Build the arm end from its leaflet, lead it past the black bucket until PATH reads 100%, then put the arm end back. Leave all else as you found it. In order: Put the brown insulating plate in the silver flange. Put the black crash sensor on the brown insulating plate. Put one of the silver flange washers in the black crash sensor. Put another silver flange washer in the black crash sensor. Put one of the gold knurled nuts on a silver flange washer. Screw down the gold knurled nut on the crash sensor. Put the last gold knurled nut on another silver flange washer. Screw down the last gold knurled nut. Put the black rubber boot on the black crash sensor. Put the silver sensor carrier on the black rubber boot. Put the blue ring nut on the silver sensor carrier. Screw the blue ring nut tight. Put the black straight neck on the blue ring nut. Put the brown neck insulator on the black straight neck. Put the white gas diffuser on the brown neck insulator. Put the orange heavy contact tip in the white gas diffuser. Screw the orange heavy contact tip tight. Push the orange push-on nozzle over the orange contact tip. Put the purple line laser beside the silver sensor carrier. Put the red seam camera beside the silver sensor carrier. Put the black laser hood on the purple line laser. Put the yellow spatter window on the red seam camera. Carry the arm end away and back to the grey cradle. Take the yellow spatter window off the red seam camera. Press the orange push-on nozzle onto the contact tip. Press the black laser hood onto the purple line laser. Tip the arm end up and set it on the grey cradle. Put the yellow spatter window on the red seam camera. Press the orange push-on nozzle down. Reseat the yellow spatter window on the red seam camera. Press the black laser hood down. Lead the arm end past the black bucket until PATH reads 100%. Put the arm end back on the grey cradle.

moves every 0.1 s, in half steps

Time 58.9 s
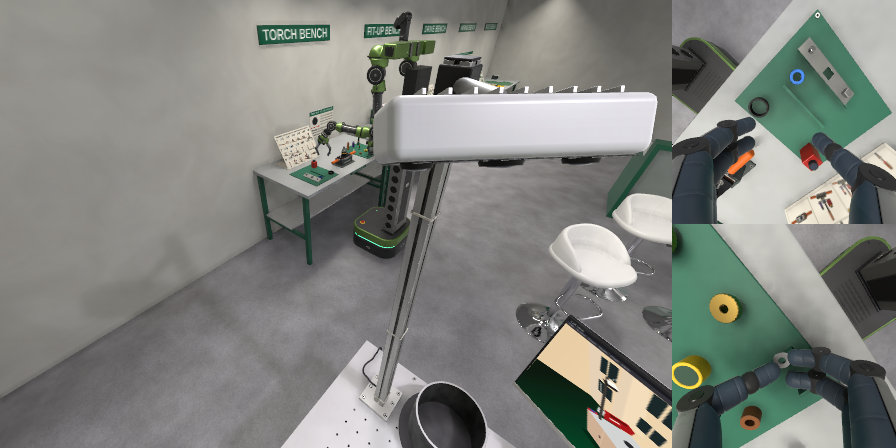C536 R583763906500600500529500404005t500488629i512512632m488507631e656663858 L476719797500600500400500498061t500540646i512461647m488461647e578665778

R502490497t500501499i500497498m500500499
R501484498t500504498i500496498m500500498
R500478500i500496499m500500499
hold
Ri500495498
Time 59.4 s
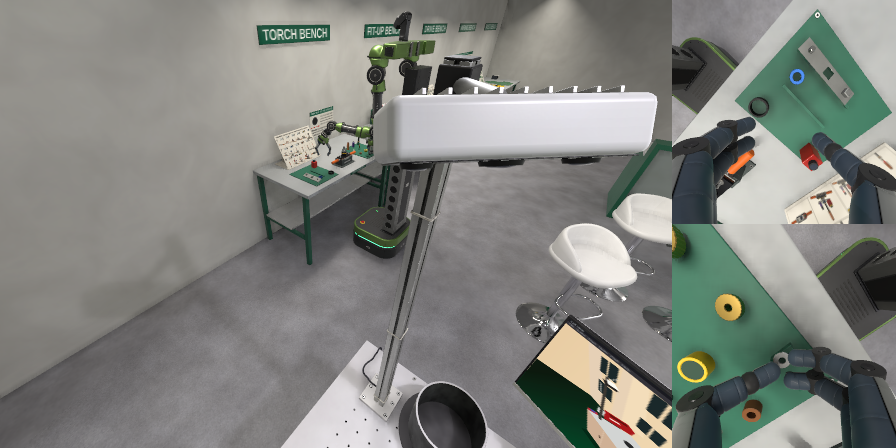C536 R583761906500600500529500404004t500488629i512512632m488506629e657663857 L476719797500600500400500498061t500540646i512461647m488461647e578665778

hold
hold
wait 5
R475488483500494500500
R450478467500488500500
R419464449500480500500
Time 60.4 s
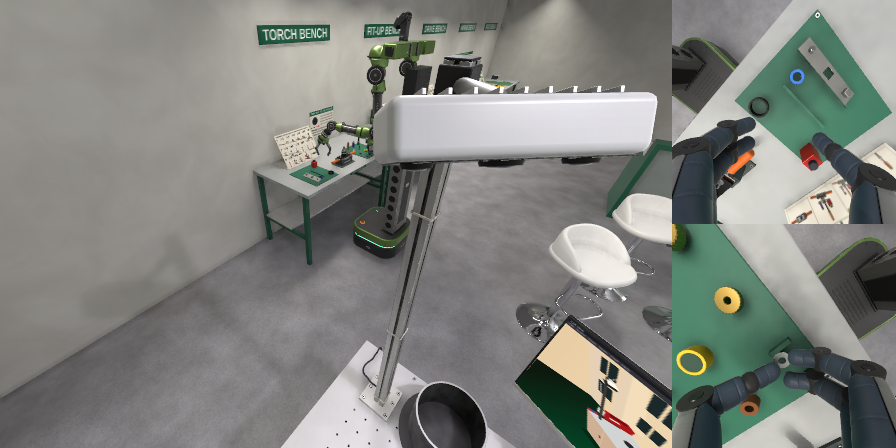C536 R581759904500600500531500405004t500488629i512512632m488506629e657663858 L476719797500600500400500498061t500540646i512461647m488461647e578665778

R401458436500476500500
R388452430500472500500
R385450427498472499500
R383450426498470499500
R384450425498470499500
